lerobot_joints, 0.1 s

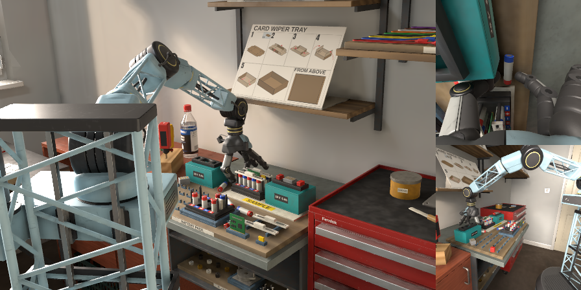R joints -6 75 -37 59 41 57 11, 912 -169 902, -1 -3 -100, 75 -66 2, 29, tips 0 -29 175, 30 122 159, 0 24 178, -30 124 157. Torso joints 666. Base. Camera -934 -416 1633, 94 16 -31, 16 -99 -4
{"j1.pos": -6.2, "j2.pos": 75.4, "j3.pos": -36.9, "j4.pos": 59.2, "j5.pos": 41.2, "j6.pos": 57.0, "j7.pos": 11.2, "grip.pos": 19, "thumb_x.pos": 0.0, "thumb_y.pos": -29.2, "thumb_z.pos": 175.4, "index_x.pos": 30.3, "index_y.pos": 122.2, "index_z.pos": 159.3, "middle_x.pos": 0.0, "middle_y.pos": 23.6, "middle_z.pos": 178.2, "ring_x.pos": -30.3, "ring_y.pos": 124.1, "ring_z.pos": 157.3, "t1.pos": 666.3, "forward.pos": 0.0, "left.pos": 0.0, "turn_left.pos": 0.0}

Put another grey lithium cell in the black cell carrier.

{"j1.pos": -6.2, "j2.pos": 75.4, "j3.pos": -36.9, "j4.pos": 59.2, "j5.pos": 41.2, "j6.pos": 56.9, "j7.pos": 11.2, "grip.pos": 14, "thumb_x.pos": 0.0, "thumb_y.pos": -25.2, "thumb_z.pos": 176.4, "index_x.pos": 30.3, "index_y.pos": 124.7, "index_z.pos": 156.7, "middle_x.pos": 0.0, "middle_y.pos": 18.6, "middle_z.pos": 178.2, "ring_x.pos": -30.3, "ring_y.pos": 124.7, "ring_z.pos": 156.7, "t1.pos": 666.2, "forward.pos": 0.0, "left.pos": 0.0, "turn_left.pos": 0.0}
